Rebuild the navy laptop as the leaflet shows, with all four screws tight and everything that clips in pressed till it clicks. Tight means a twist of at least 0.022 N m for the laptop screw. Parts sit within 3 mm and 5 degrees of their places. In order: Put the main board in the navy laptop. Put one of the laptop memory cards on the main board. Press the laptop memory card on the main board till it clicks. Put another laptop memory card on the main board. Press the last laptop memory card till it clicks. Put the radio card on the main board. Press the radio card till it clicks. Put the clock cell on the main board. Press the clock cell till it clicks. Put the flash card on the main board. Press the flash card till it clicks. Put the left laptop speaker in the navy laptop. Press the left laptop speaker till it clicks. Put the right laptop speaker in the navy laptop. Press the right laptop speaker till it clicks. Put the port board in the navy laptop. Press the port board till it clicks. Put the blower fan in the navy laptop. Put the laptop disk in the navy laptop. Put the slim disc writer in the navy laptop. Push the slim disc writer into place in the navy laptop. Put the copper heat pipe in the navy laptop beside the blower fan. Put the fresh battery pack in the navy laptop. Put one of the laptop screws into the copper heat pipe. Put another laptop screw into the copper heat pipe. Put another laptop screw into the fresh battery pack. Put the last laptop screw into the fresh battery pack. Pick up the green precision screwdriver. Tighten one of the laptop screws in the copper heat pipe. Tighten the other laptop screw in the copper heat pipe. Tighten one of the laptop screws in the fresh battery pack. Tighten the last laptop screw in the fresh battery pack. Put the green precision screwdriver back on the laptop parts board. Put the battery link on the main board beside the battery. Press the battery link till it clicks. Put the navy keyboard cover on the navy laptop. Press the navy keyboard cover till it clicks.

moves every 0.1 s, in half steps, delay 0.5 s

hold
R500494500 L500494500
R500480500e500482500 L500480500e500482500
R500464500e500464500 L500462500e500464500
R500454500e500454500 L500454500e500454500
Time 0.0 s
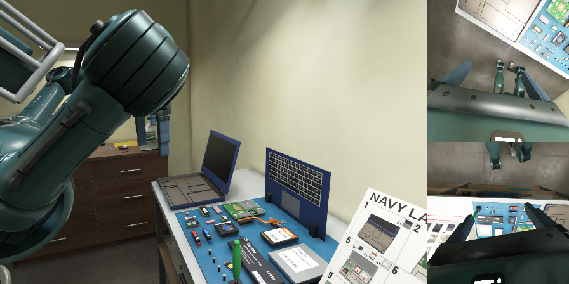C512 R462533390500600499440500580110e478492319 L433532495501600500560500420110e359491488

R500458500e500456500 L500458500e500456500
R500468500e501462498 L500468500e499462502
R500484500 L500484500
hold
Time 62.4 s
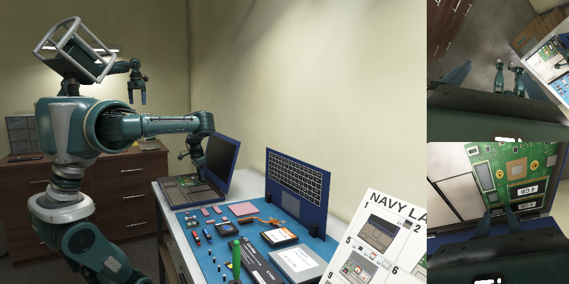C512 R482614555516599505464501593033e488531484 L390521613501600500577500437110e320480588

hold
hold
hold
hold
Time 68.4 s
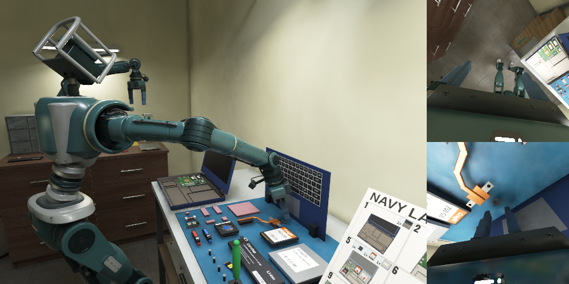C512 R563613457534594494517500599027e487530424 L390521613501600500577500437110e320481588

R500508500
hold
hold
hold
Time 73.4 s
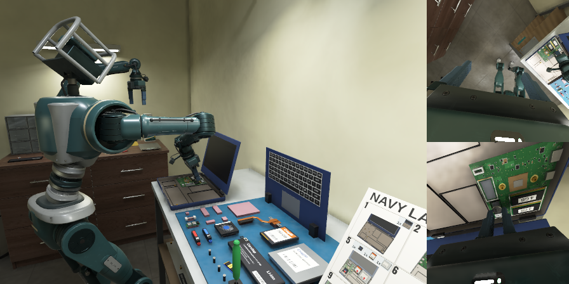C512 R477613553532594512464500593018e488532483 L390521613501600500577500437110e320481588

hold
hold
hold
hold
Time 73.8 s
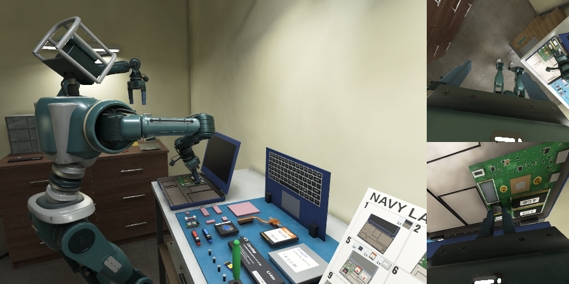C512 R477616553532594512464500593018e488534483 L390521613501600500577500437110e320481588

hold
hold
hold
R500500500500500500510
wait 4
R500494500
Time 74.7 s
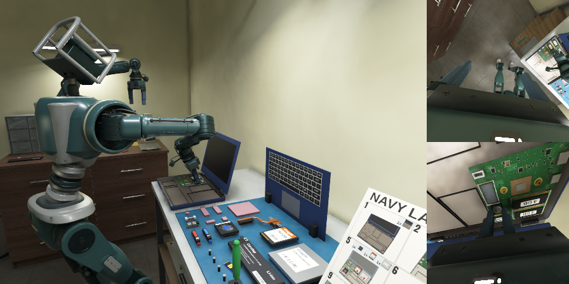C512 R477616552532594512464500593022e488534483 L390521613501600500577500437110e320481588

R500490500
R500488500
R500490500
R500494500
hold
R500498500
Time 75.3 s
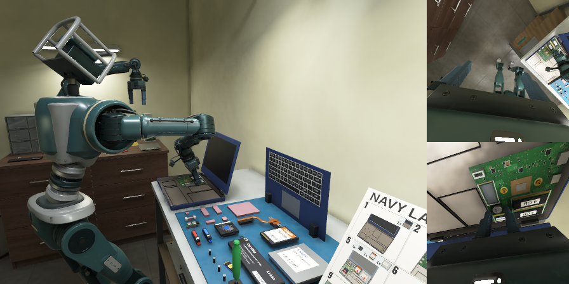C512 R477616552532594512464500593028e488533483 L390521613501600500577500437110e320481588

R500498500500500500472
R500500500
hold
hold
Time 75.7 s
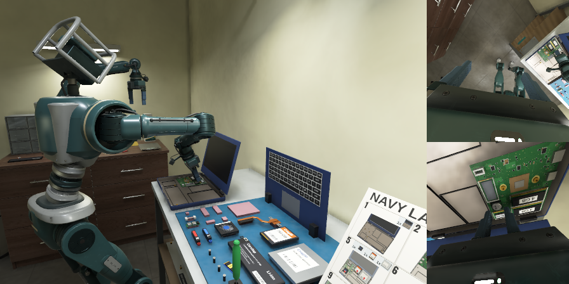C512 R477614553532594512464500593028e488533483 L390521613501600500577500437110e320481588

hold
hold
R502504501
R504508502
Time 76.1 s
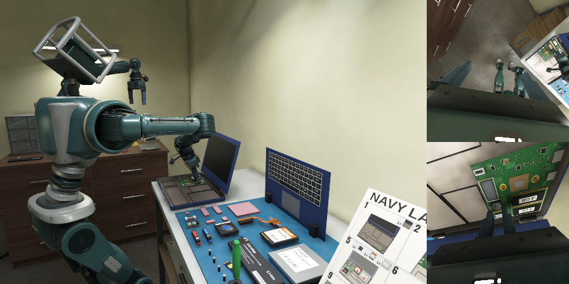C512 R477614553532594512464500593010e488533483 L390521613501600500577500437110e320481588

R505514503
R504516502
R502518501
R502522501
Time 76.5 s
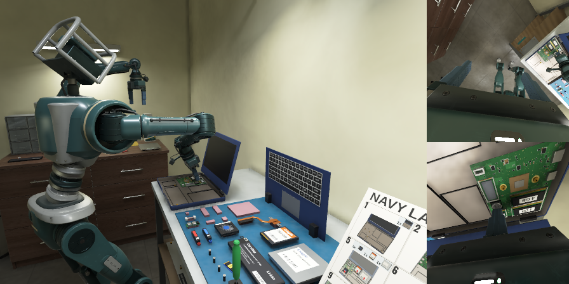C512 R477614553532594512464500593000e488533483 L390521613501600500577500437110e320481588

R503528499
R504532500
R504534500
hold
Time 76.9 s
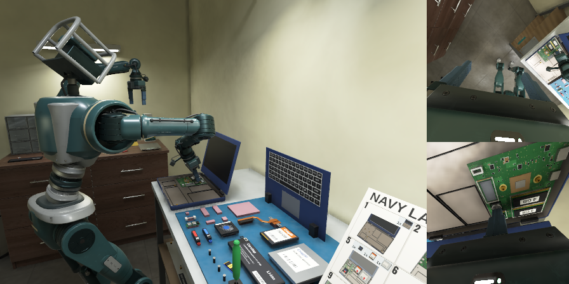C512 R478616553532594512464500593000e488534483 L390520613501600500577500437110e320481588

hold
hold
hold
hold
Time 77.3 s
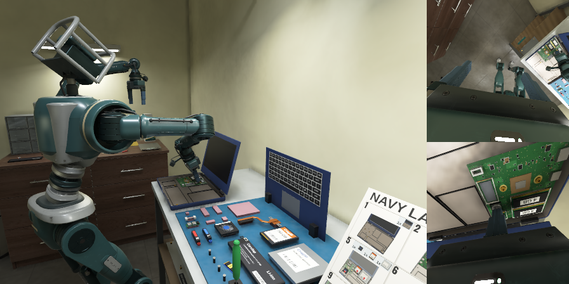C512 R478616553533594513464500593000e488534484 L389520612501600501577500437110e320481588

R502520501
R500506500
R500488500
R500472496
R505468478504506502500
R509480453503512504500
R518490422503520508500
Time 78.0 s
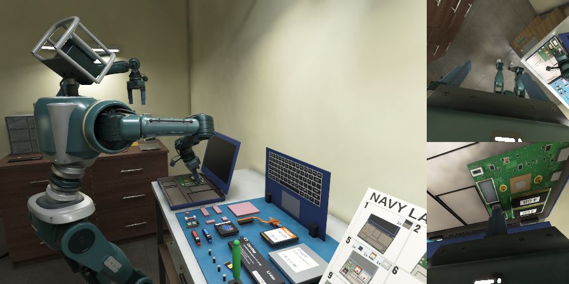C512 R478616553532594512464501593000e488534484 L390521613501600500577500437110e320481588

R522496397503526511500
R523498381506528510500
R524498380506528510529
R525498378504530509500e496496369
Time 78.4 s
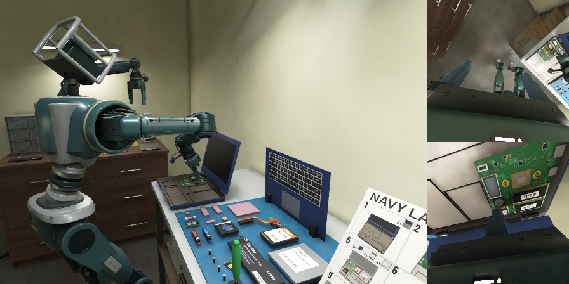C512 R479611548531594512467499595000e490532478 L390520613501600500577500437110e320481588

R525500378503530511500e483494372
R525500378502530510500
R525500378500530509500
R525502378500532509500
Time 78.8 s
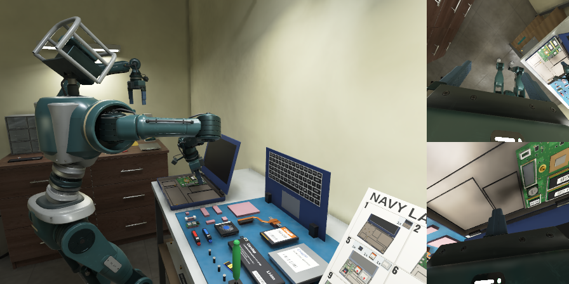C512 R483610525526596510486493599002e493531453 L390520613501600500577500437110e320481588

R523502377500532509500
R523502377500530509500
R523502377500530509500
R525500378500530509500e410508408
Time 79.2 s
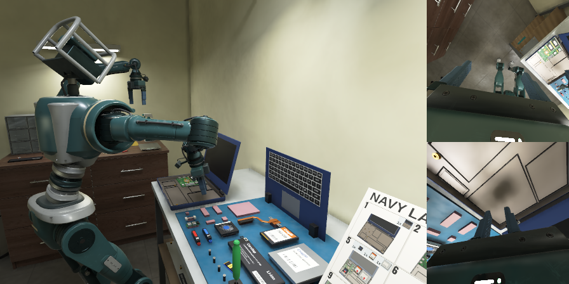C512 R488610500521597507509491599029e488530426 L390521613501600500577500437110e320481588

R525500378503532508500
R524502380503532508500
R525502378503530508500
R524500380503530508500e423500458
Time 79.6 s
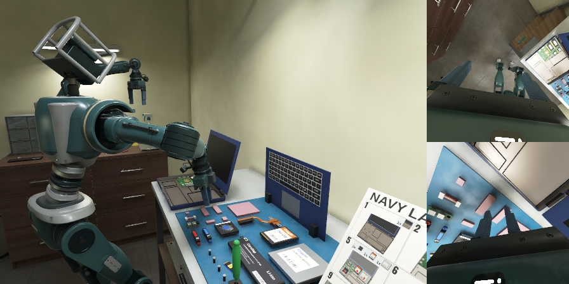C512 R493610474516599504531492595029e472531402 L390521613501600500577500437110e320481588

R522500379501532507500e430502466
R522500379498532508500e445500476
R525500378498530508500e459496483
R524500380498530508500e469500491
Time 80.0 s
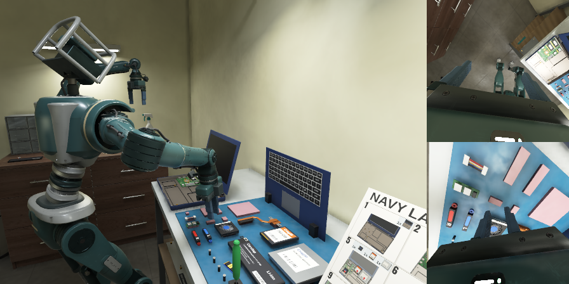C512 R498610449510599503552492585029e453532388 L390521613501600500577500437110e320480588

R522500383498530508500e477504493
R519502402499526506500
R514506424498520504500
R509510457499510502500
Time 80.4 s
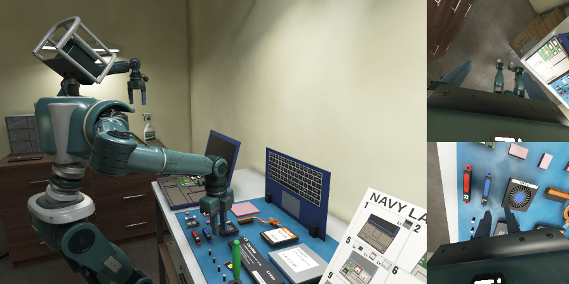C512 R503610424505600502570495571029e441532382 L390521613501600500577500437110e320481588

R503520481497504501500
R502516496
hold
hold
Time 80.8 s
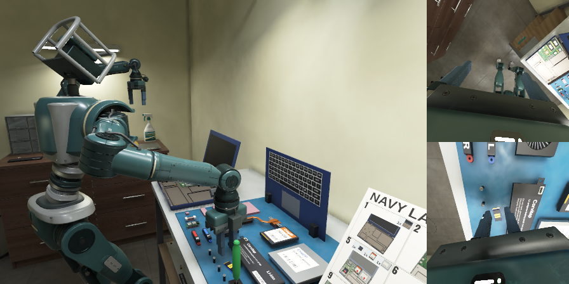C512 R507610403501600501582499557029e438532381 L390521613501600500577500437110e320481588

hold
hold
hold
hold
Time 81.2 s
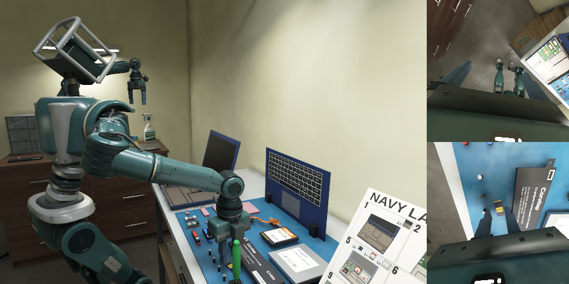C512 R507613400500600500583500555029e439533382 L390521613501600500577500437110e320481588

R504508500
R507516499
R507520499
R504520500
R502518501e504510502
R500514500
R500508500
hold
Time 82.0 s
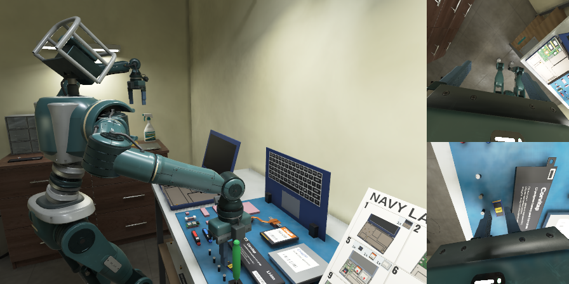C512 R508615400500600499583500555029e441533382 L390521613501600500577500437110e320481588

hold
R500498500
R499496502500498500471
hold
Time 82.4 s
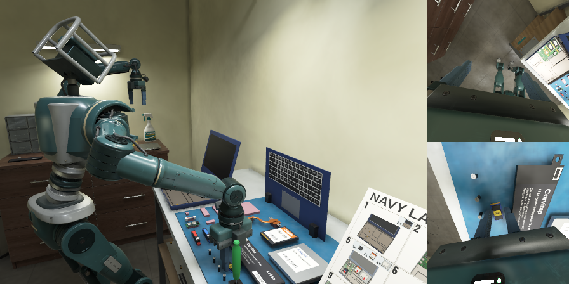C512 R508618400500600500583500555029e441534383 L390521613501600500577500437110e320481588

R498498499500500500500
hold
hold
hold
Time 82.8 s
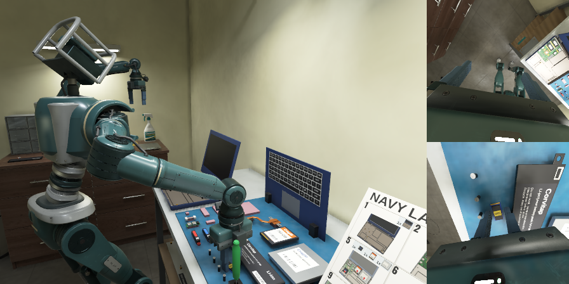C512 R508618400500600499583500556028e441534383 L390521613501600500577500437110e320481588

R502486501
R500472504
R493468521500494500500
R488474545500488500500
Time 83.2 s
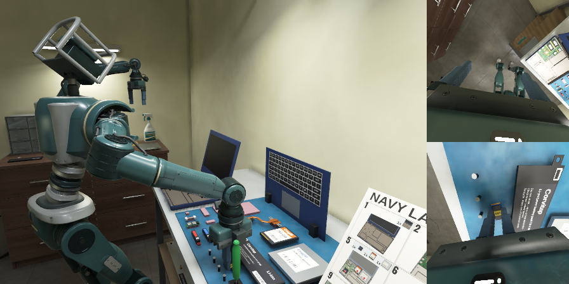C512 R508618400500600499583500556016e441534382 L390521613501600500577500437110e320481588

R478476577500480500500e500496500
R473476601502474501500e510498503
R470476615502470501500e520500508
R469478617500468500500e532498512
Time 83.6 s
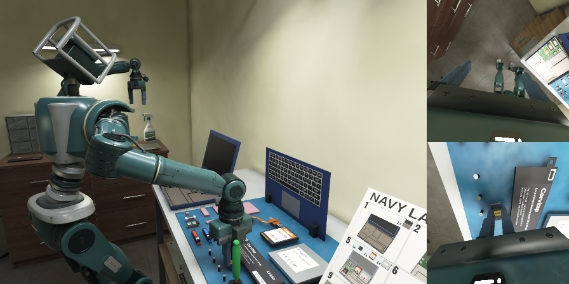C512 R508613402500600500582500557016e440533382 L390521613501600500577500437110e320481588

R469482617500468500500e543498518
R466488618500470500500
R467488620502470501500
R466494618502468501500
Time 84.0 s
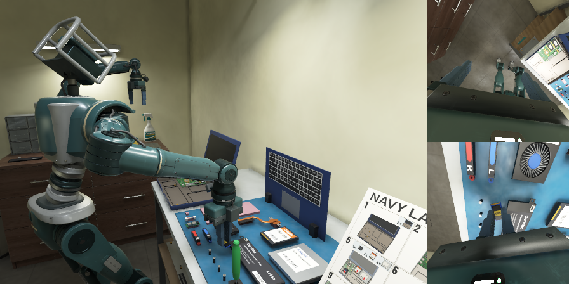C512 R502608421500600500571500570016e442532383 L390521613501600500577500437110e320481588

R468498619502468501500e576504548
R468500619502470501500
R468500619500470500500
R465500619500468500500
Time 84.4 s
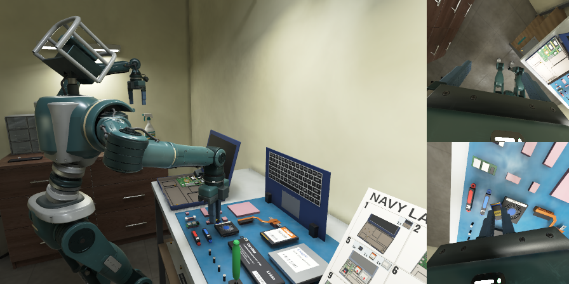C512 R496605446500600499553500585016e453531387 L390521613501600500577500437110e320480588

R465500619502468501500
R465500619502470501500
R466500618502470501500
R465502619500468500500e557494624
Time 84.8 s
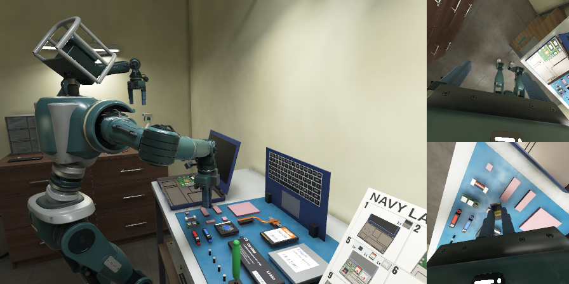C512 R489605470500600500533500594016e470531400 L390521613501600500577500437110e320481588

R467504620500468500500e546492629
R468506619502468501500e531494631
R466508618502470501500
R466510618502470501500
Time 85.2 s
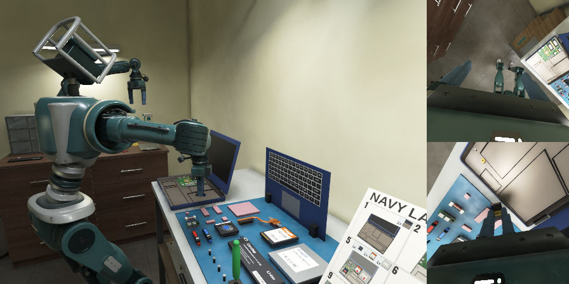C512 R482605495500600500511500599016e486531422 L390521613501600501577500437110e320481588

R464514617500468500500
R466514613501470498500
R471514595503474499500
R481514571502480501500
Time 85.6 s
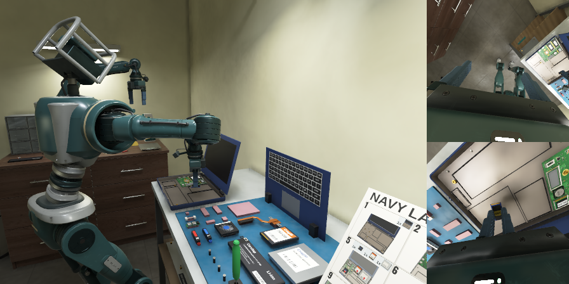C512 R475606520500600500488500599016e493530450 L390521613501600500577500437110e320481588

R491520540
R497524514
R499518502
hold
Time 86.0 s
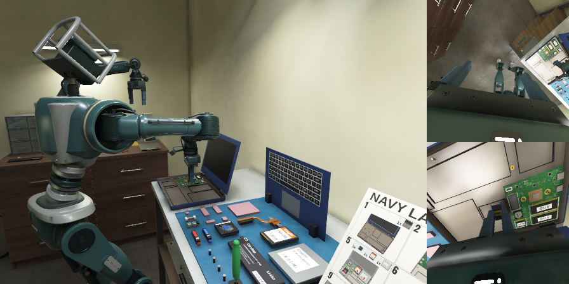C512 R468609543500600500468500595016e491533474 L390521613501600500577500437110e320480588

R500500500500498500500
hold
R501500498500500500500
hold
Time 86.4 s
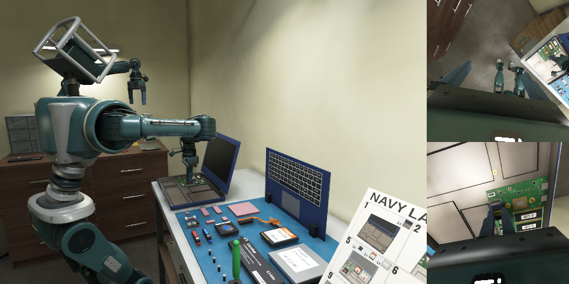C512 R467613548500600500464500593016e489535480 L390521613501600500577500437110e320481588

hold
hold
R500506500
R500512500
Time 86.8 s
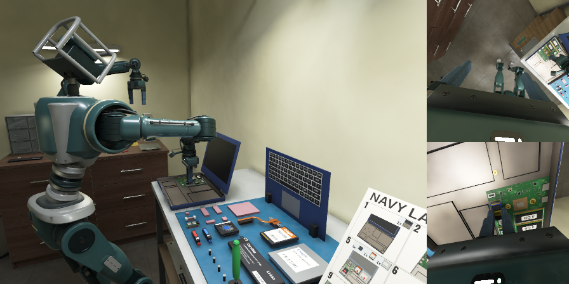C512 R467614548500600500463500593016e489535480 L390521613501600500577500437110e320481588

R500516500
R500514500
R500510500
hold
hold
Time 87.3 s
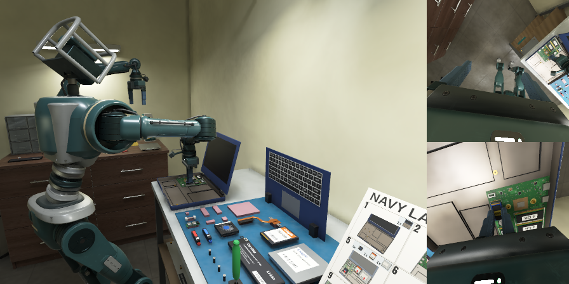C512 R467615548500600500463500593016e489536480 L390521613501600500577500437110e320481588

hold
hold
hold
hold
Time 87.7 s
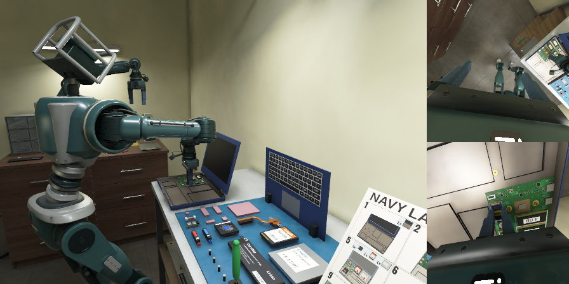C512 R467617548500600500463500593016e489537480 L390521613501600500577500437110e320481588

R500500500
R500500500498500499510
R500498500498500499508
hold
R502500501
R502500501
R500496500
R498490499
R500490500
R500492500
